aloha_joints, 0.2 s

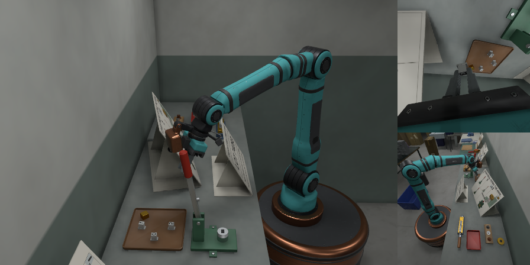R joints -34 -1 103 -7 53 16, 635 367 156, 40 15 -90, -37 93 -1, 16. Base. Camera 599 1356 795, -2 -89 -45, -100 3 -1
[-0.602, -0.009, 1.797, -0.127, 0.921, 0.272, 0.14, 0.000, 0.000, 0.000]

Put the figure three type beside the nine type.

[-0.528, -0.114, 1.849, -0.037, 0.958, -0.020, 0.08, 0.000, 0.000, 0.000]
